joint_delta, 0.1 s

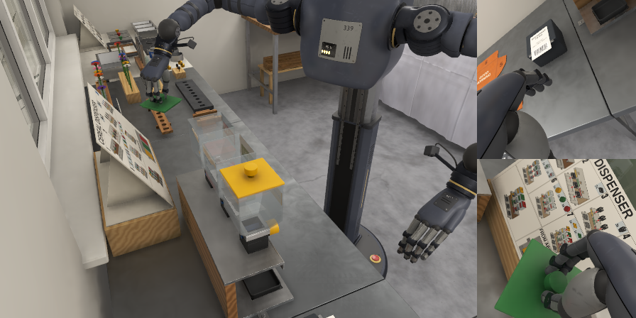R joints 66 101 -75 114 85 -43 5, 434 -475 308, 1 -4 -100, 98 18 0, 19, tips 15 28 124, 24 61 126, 6 63 125, -10 42 56, -22 42 51. L joints 41 89 -73 113 64 -24 17, 429 398 165, 0 0 -100, -94 34 0, 96, tips 15 23 117, 22 -117 118, 4 -118 118, -12 -118 115, -28 -115 95. Torso joints 812. Base. Camera 1150 464 819, -63 -54 -56, -62 78 -5

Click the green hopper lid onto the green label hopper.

R519447558530500423513485t502522493i498489496m499489495r500499500l500500500 Lt500500500r500500500l500500500 B500500500
